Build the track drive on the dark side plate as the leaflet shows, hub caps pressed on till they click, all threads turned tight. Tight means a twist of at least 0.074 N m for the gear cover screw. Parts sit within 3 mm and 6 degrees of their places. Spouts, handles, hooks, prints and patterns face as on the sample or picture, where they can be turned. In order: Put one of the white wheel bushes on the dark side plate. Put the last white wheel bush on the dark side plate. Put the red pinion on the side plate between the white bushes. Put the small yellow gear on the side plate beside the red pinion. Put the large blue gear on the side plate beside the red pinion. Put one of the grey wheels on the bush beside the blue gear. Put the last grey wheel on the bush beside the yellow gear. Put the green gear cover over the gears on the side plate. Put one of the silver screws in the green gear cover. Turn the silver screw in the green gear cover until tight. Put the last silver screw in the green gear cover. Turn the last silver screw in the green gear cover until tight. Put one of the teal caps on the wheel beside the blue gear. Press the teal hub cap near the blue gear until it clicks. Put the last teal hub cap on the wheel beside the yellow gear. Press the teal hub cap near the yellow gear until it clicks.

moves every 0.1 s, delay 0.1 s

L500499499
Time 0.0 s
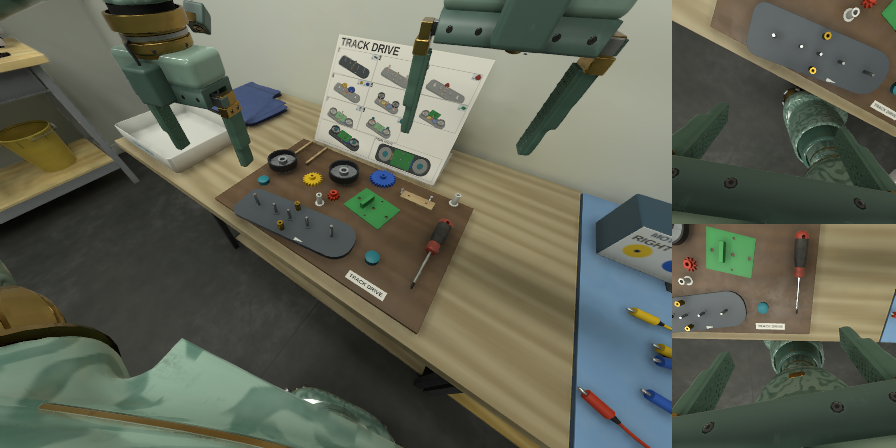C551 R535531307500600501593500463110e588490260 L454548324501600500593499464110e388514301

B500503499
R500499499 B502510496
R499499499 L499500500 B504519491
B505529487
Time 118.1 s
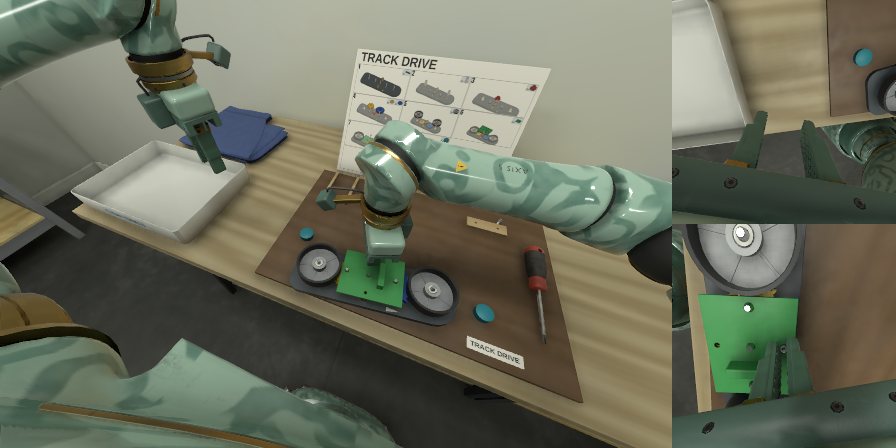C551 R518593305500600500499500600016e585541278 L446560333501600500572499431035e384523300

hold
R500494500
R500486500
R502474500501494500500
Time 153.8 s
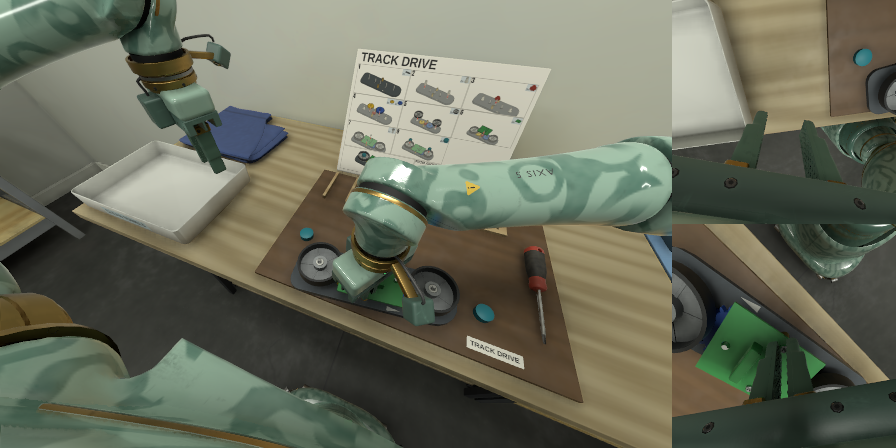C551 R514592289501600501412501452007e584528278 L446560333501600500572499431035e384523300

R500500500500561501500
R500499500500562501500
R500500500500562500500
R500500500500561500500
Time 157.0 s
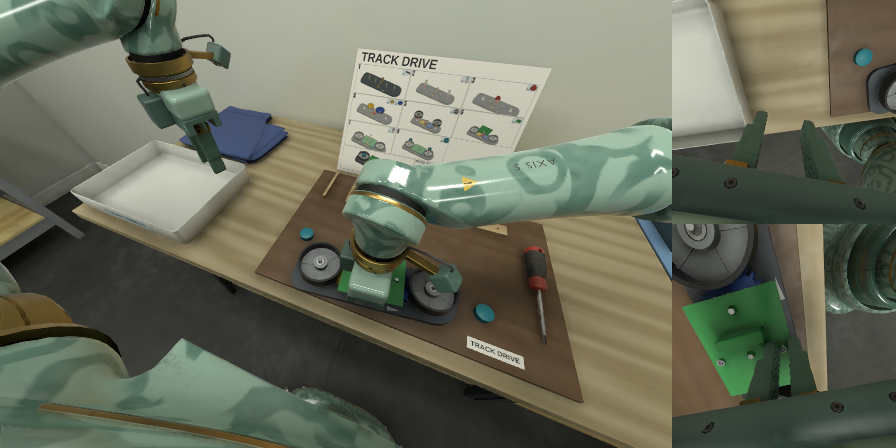C551 R514593289501600501481501402011e583522278 L446560333501600500572499431035e384523300

R500499500500439500500
R500499500500439500500
R501499500500439499500
R500500499500439499500
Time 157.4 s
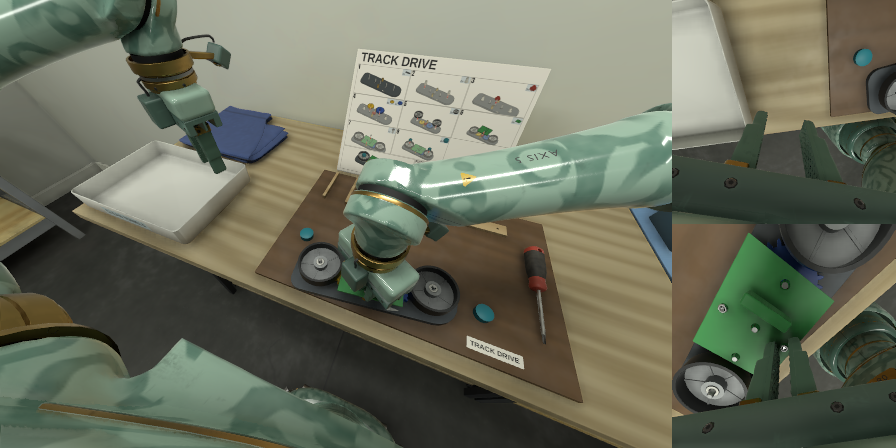C551 R514593289500600501564501423011e582518277 L446560333501600500572499431035e384523300

R500500499500439500500
R500500499500438500500
R500499499500438499500
R500499500500439499500
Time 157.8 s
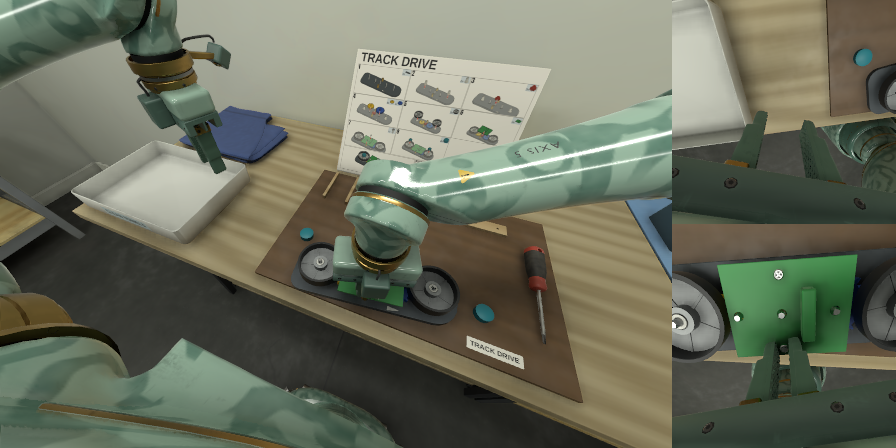C551 R514593289500600501600500501011e581514277 L446560333501600500572499431035e384523300

R500500500500439499500
R500500500500442500500
R500499499500463500500
R500499499500486500500
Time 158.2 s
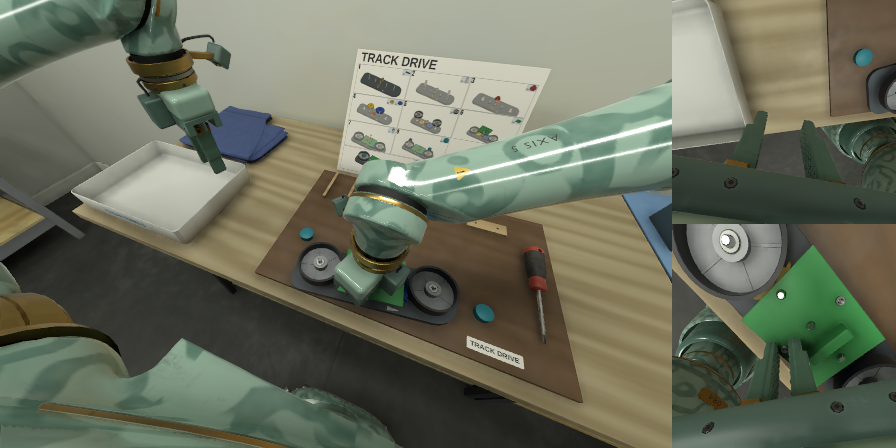C551 R514593289500600501567499574011e579510276 L446560333501600500572499431035e384523300

hold
hold
R501499500500524500496
R501499501500549500500
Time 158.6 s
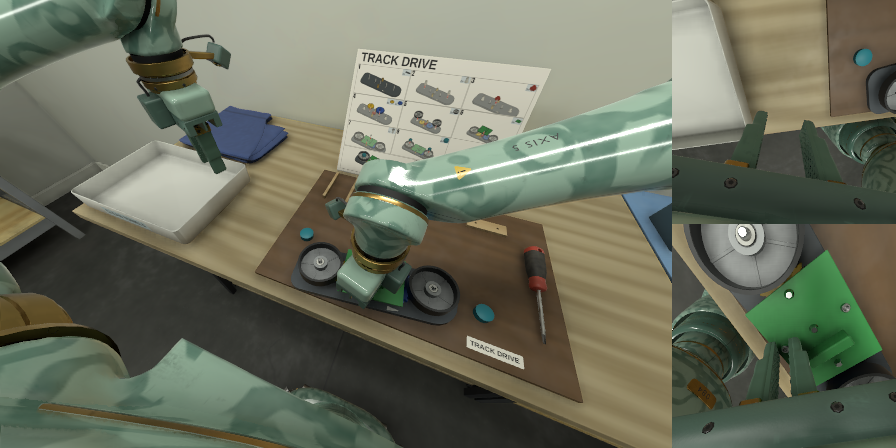C551 R514593289501600501565499576010e579510276 L446560333501600500572499431035e384523300

R501499500500561500497
R501499500500561500500
R500499500500561501500
R500499500500561501500e504512502
